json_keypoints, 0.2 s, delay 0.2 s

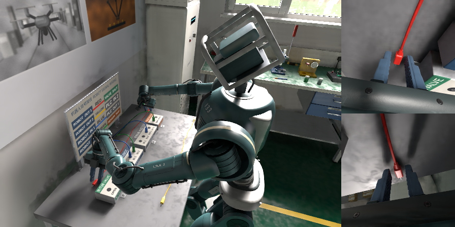R 553 -455 820, 5 -44 -90, 100 0 5, 26. L 554 173 819, 4 42 -91, -100 0 -5, 26. Base. Camera 74 714 1624, 22 -81 -55, -95 -29 5
{"right": {"points": [547.5, -402.6, 927.4, 530.5, -455.0, 818.3, 576.3, -455.0, 820.8]}, "left": {"points": [548.8, 122.4, 928.0, 531.1, 172.7, 818.1, 576.9, 172.7, 820.3]}, "base": [0.0, 0.0, 0.000]}

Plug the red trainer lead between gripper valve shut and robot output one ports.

{"right": {"points": [547.4, -404.2, 924.4, 530.7, -456.6, 815.3, 576.4, -456.5, 817.9]}, "left": {"points": [548.8, 123.7, 925.2, 531.3, 173.9, 815.2, 577.1, 173.9, 817.5]}}
